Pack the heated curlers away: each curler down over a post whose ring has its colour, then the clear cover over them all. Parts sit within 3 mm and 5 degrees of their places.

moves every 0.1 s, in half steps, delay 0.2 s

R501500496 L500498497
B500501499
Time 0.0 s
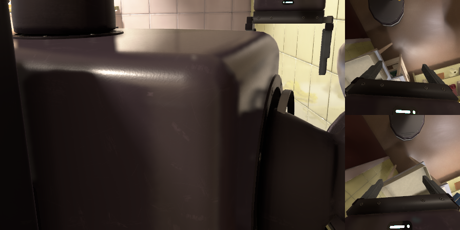C516 R548530417500600500408500538110e554464339 L456534447500600500408500538110e409467387

B502504498
R500498497 B504507496
B505511494
B506515491
B508519489
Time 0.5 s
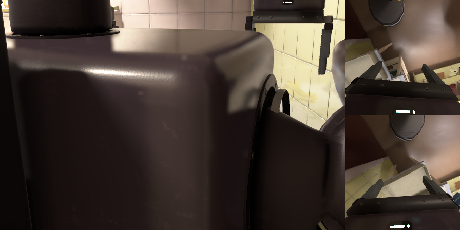C516 R548530418500600500408500539110e553464340 L456534449500600500408500539110e408467389

B510522488
B512526486
B514529483
B515532481
B516535480
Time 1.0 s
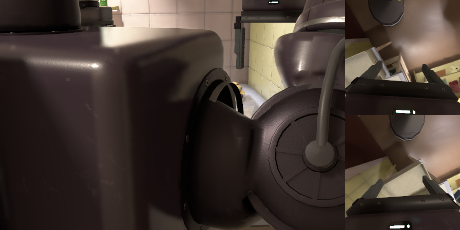C516 R544530424500600500410500543110e546464345 L453534459500600500410500543110e404467401

B517538478
B519540476
B521543475
B522546474
B523549472
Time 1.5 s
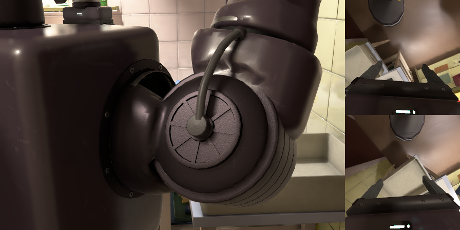C516 R538530435500600500414500551110e534464356 L451534478500600500414500551110e397467423

B524551470
B525554469
B526556468
B527557467
L500500497 B528558466
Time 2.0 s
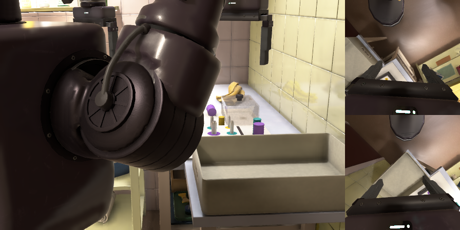C516 R531530453500600500421500561110e516464376 L450534506500600500421500561110e389467461

B529560465
B530561464
B530562464
B530564463
B531564463
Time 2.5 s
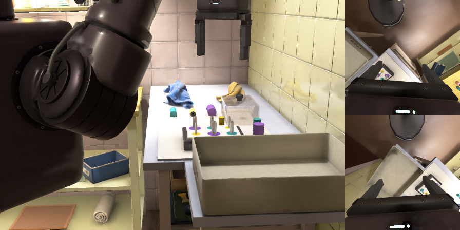C516 R526530472500600500430500572110e501464399 L453534537500600500430500572110e386467501

B531564462
B531564462
B531565462
B532565463
B531565463
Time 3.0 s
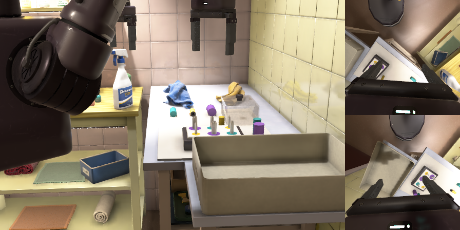C516 R524530492500600500440500580110e490464419 L460534565500600500440500580110e388467534

B531564463
B530563463
B530562464
B529561465
B529559465
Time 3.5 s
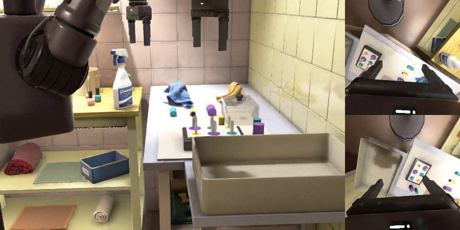C516 R524530514500600500453500588110e480464447 L472535595500600500452500588110e397467575

B528558466
B527556467
B525554469
B525553470
B524551471
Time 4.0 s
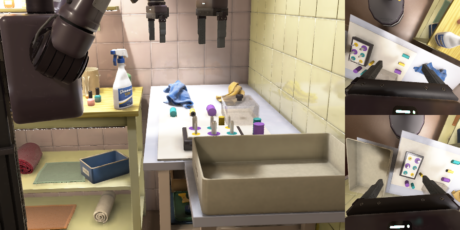C516 R528530533500600500465500594110e475464473 L486535621500600500465500593110e409467611

B523548472
B521545473
B520542475
B518540477
B517537479
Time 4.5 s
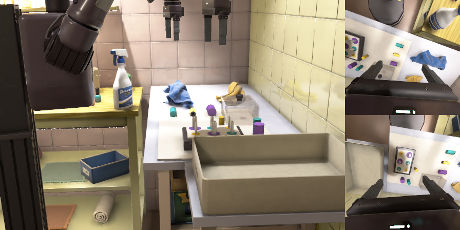C516 R533530550500600500476500597110e473464498 L502535642500600500476500597110e426467644

B516534480
B514531482
B512527484
B511524487
B510521489
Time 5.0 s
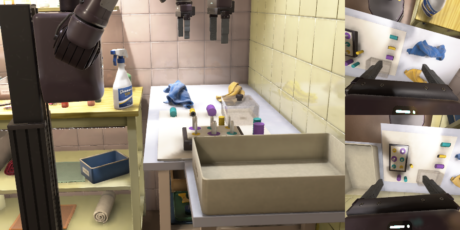C516 R536530559500600500483500598110e474464511 L512535653500600500483500598110e436467659

B508517490
B506513492
B504510494
B502506496
hold
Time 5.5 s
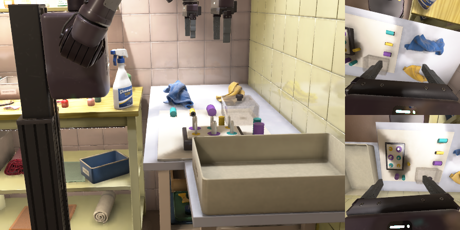C516 R539530565500600500486500599110e474464519 L518535660500600500486500599110e443467669

hold
hold
hold
hold
L498500496499506499460
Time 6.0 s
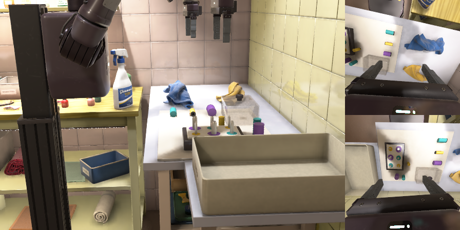C516 R539530564500600500487500599110e474464521 L519534659500600500487500599110e444467671

L498500493497514495460
L497506489495524493460
L496516483494532492500
L499532480492534491500
L500542479491536489460
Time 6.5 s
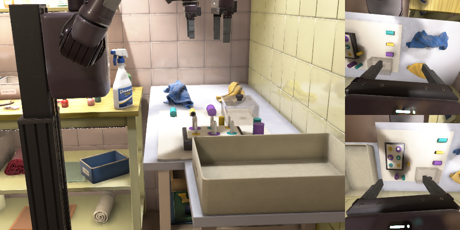C516 R539530565500600500487500599110e474464521 L519536658503600497501503600108e442468673

L499550477491536489460e498540547
L497554476491536489470e506552551
L497554479491534489500e510554546
L497552479492534491500e511552539
L497554476492536491500e512552535
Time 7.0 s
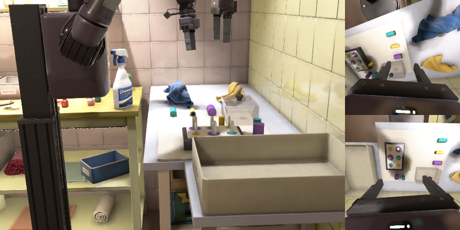C516 R539530565500600500487500599110e474464521 L519549652510599486536510593056e440478686

L499554477491536489500e510552531
L499554477491536489500e510548525
L499554477492536491500e513546522
L499552477492536491500e515548519
L499554477491534489500e514550518
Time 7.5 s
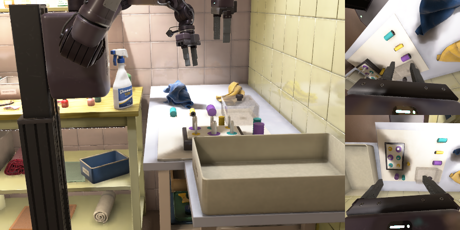C516 R539530565500600500487500599110e474464521 L519565647512596474566512574042e441493696

L497554479491534489500e511540512
L497552479492536491500e515534508
L499554477492536491500e520536505
L499554477491534489500e518528500
L497554479491534489500
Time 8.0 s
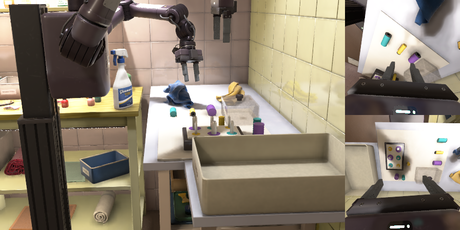C516 R539530565500600500487500599110e474464521 L519582641509592461590509543042e445507700

L498552482492536491500
L499548486492536491500e525524496
L499540489492534491500e522524496
L498528493494526492500e517516496
L498516496495516493500
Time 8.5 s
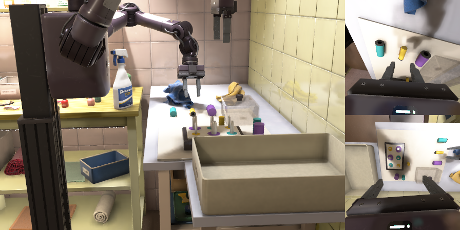C516 R539530565500600500487500599110e474464521 L519596637503588452599503510042e450513700

L497506497497508497500
L496500499500502500500
L499498499
hold
hold
hold
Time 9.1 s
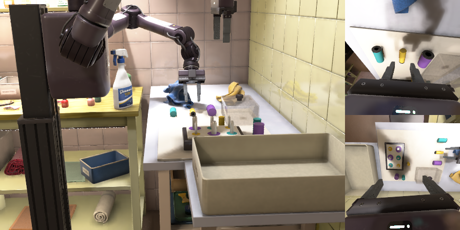C516 R539530565500600500487500599110e474464521 L519599636501586450600500502042e451514700

L497496497
L496496496
hold
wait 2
L497508497
L497522497
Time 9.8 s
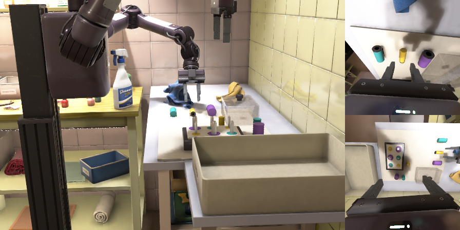C516 R539530565500600500487500599110e474464521 L519598636501587450600500502042e451514700

L499534499
L499538499
L499534499
L499526499501500499474
L497516497
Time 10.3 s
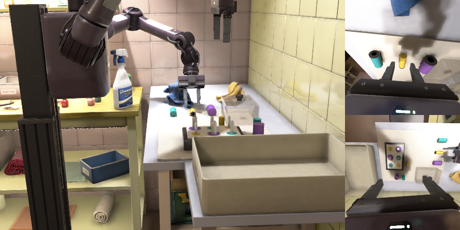C516 R539530565500600500487500599110e474464521 L519605636501587450600500502042e453516699

L497508497500500500500
hold
hold
hold
hold
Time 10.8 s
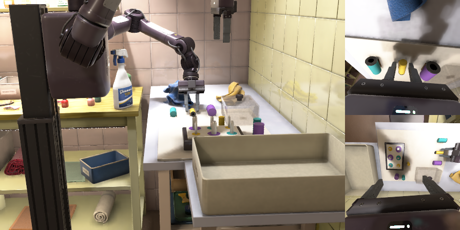C516 R539530565500600500487500599110e474464521 L519610636501587450600500502026e454518699

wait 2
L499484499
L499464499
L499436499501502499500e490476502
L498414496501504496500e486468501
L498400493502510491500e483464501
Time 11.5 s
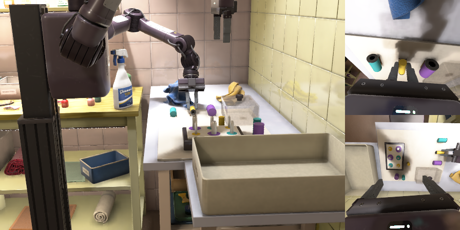C516 R539530565500600500487500599110e474464521 L519605636501587450600500502021e452515700

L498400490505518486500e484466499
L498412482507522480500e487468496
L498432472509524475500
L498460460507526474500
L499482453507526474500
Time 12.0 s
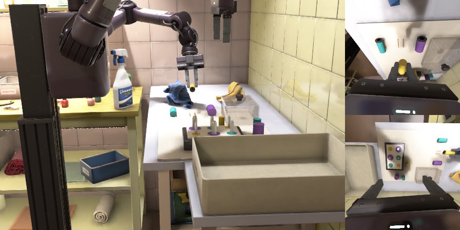C516 R539530565500600500487500599110e474464521 L519581634506588453599488490021e447508700

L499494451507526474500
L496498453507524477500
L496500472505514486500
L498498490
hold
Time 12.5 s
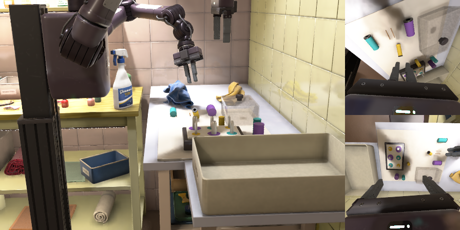C516 R539530565500600500487500599110e474464521 L519576622516589457587466464016e448505699

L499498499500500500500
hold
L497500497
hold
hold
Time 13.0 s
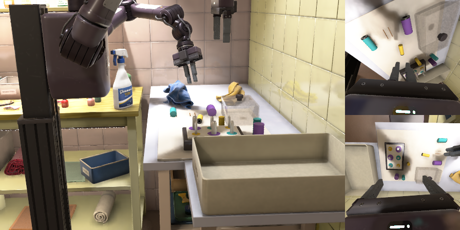C516 R539530565500600500487500599110e474464521 L519576622517589457586466463016e448505699

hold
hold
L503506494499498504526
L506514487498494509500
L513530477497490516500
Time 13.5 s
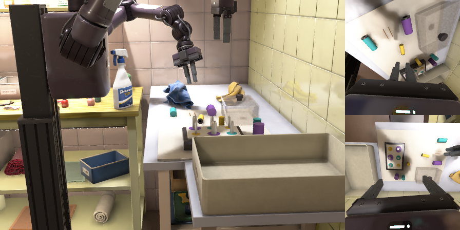C516 R539530565500600500487500599110e474464521 L519576622517589457586466463016e448505699

L520544469496488523500
L525558466494486527500
L524566468494486527500
L516562474494486527500
L509550481494486524500
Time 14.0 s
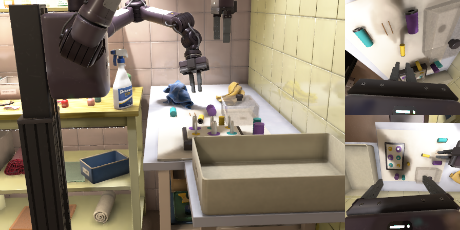C516 R539530565500600500487500599110e474464521 L523586615505589455594481473016e461507692

L502532491495488517500e527514479
L500518497498492511500e516506488
L499506499
hold
hold
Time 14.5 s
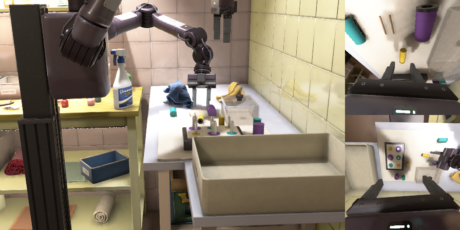C516 R539530565500600500487500599110e474464521 L526599611492587451599500484042e470512686

hold
L499510499
L499522499
L499532499
L499538499
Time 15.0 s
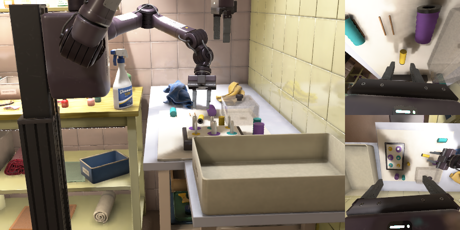C516 R539530565500600500487500599110e474464521 L526602611492587451599500484042e471514686

L499536499
L499528499500500500472
L496516499
L499506499
L499502499
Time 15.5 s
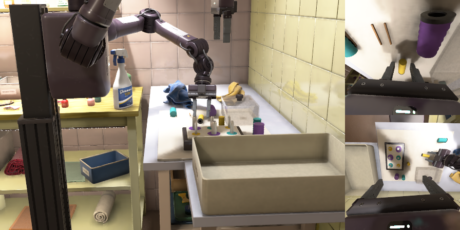C516 R539530565500600500487500599110e474464521 L526610611492587451599500484042e473518685

hold
hold
hold
hold
L499484499
L499466499
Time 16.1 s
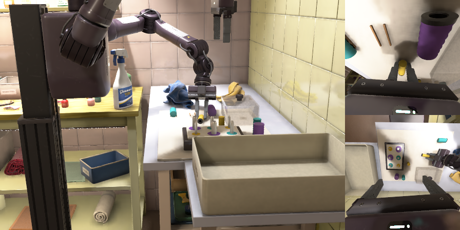C516 R539530565500600500487500599110e474464521 L526611611492587451599500484021e473518685

L499438499
L497414497501504496500e486460504
L496402496504510490500e483448501
L495400493505516486500e483448498
L496410486505520480500e484456497
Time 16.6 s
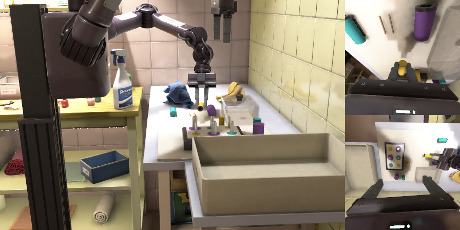C516 R539530565500600500487500599110e474464521 L526595611494587451598497482021e470512686

L496428478506524476500e488460492
L495456469507526474500
L495480463507526474500
L495492461506524473500
L494496462506524473500
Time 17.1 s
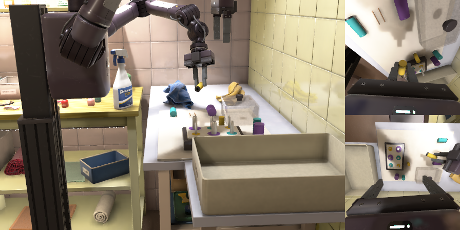C516 R539530565500600500487500599110e474464521 L525577606503590457590479461021e466500685

L494498462506524473500
L492498461507526474500
L492498461507526474500
L495500461506524473500
L494500462506524473500
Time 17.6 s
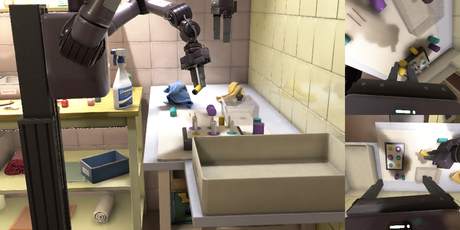C516 R539530565500600500487500599110e474464521 L524576594517590460567459438021e468497682

L494498462507524474500e510486480
L494498462507524474500e512484478
L492498461506524473500
L492498461504524474500
L494498462506526476500
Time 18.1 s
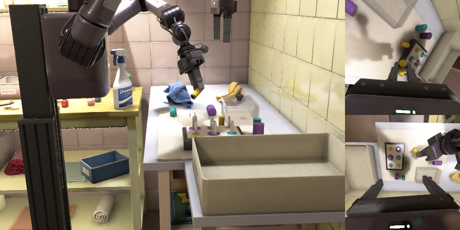C516 R539530565500600500487500599110e474464521 L523576584531586460538450422021e470494677

L494500462507526474500
L494500462506524473500
L492498464506524473500
L492498464507524474500e511492475
L494498462507524474500e511492472
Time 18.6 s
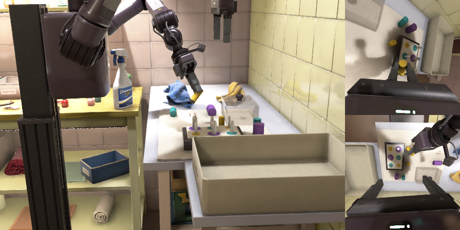C516 R539530564500600500487500599110e474464521 L521576574540580456509449415021e473493672

L494498462507526474500e513498477
L494498462506526473500e514500478
L494498462506524473500
L492500464506524476500
L492500464506524476500
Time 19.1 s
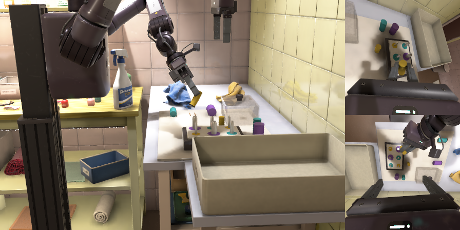C516 R539530564500600500487500599110e474464521 L520576564549572450475457413021e476491665

L494498462506524473500
L494498462506526473500
L494498462506526473500
L494498462506524473500
L492498464507524474500e508500473
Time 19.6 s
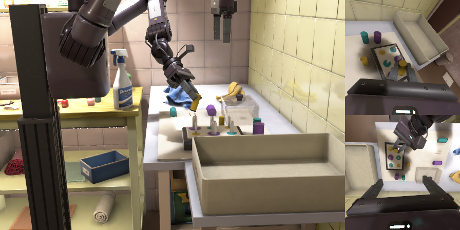C516 R539530564500600500487500599110e474464521 L519576554552562442446472421021e480492659

L492498464507524474500e507498474
L492498466506524476500e509502481
L494498473506524476500
L498498482505518480500
L497500489502512489500
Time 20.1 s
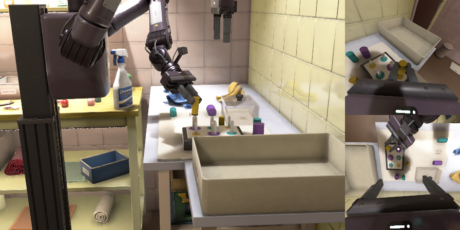C516 R539530564500600500487500599110e474464521 L517576544552553433424492435021e482492652

L496498496500506494500
hold
L497498500
hold
L497500500
L499508501503500500500
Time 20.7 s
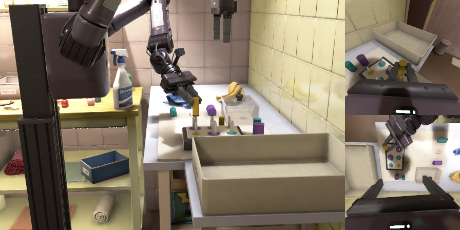C516 R539530564500600500487500599110e474464521 L517576541551550430419500441021e483492651

L499518501
L500522500
L497522500
L497520500
L497522500
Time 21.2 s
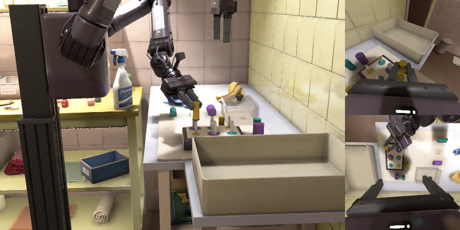C516 R539530564500600500487500599110e474464521 L517581542551551430419500441021e485495649

L497528500
L497530500e511518488
L499528501
L497524500
L497518500
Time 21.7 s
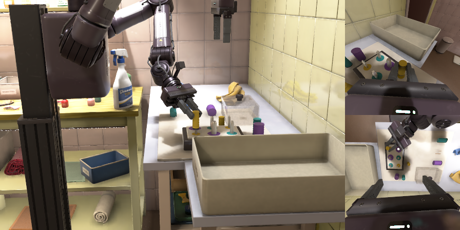C516 R539530564500600500487500599110e474464521 L517588542551550430419500441021e488500647

L497512500500500500510
L499506499500500500508
hold
hold
hold
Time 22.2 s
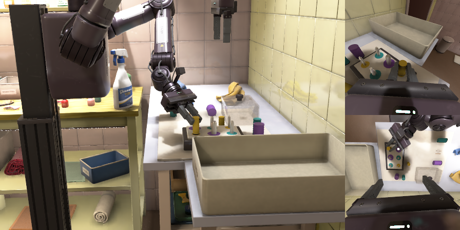C516 R539530564500600500487500599110e474464521 L517592542551550430419500441021e489502646

L499500501
hold
hold
hold
hold
hold
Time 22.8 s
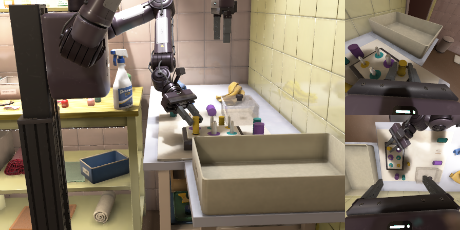C516 R539530564500600500487500599110e474464521 L517592542551551430419500441029e489502646

L499498501
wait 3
L499486501
L499470501
L496454502
L496448504503502503519e478460515
L495462514510504504500
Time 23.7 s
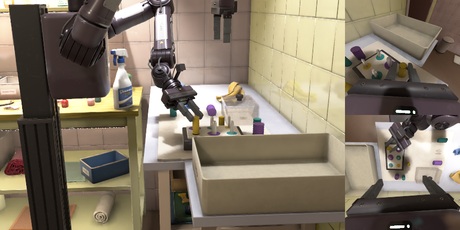C516 R539530564500600500487500599110e474464521 L518588542551551430419500441029e488500647

L492482530517506505500
L486492549525510509500
L484496566530512511500
L480500576532512510500e458452526
L480500582533512511500e455456524
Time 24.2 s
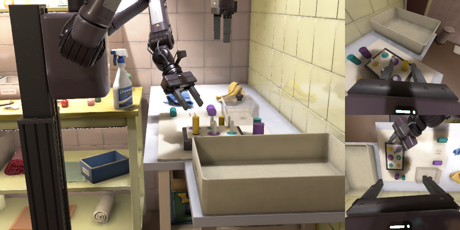C516 R539530564500600500487500599110e474464521 L515581551544564436415505447048e481489653

L480500582533512511500e456462522
L480500582533512511500e459466519
L482500583533512511500e464474519
L482498583533512511500e473490527
L479498583533512511500e479498527
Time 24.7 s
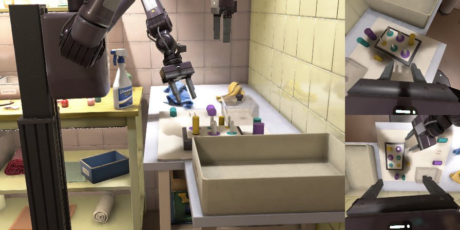C516 R539530564500600500487500599110e474464521 L510581576529586458409511461048e466476661

L479500583533512511500e484500521
L480504582533512511500
L480508582533512511500e495496503
L480516582533512511500e507510507
L480526582533512511500e519518506
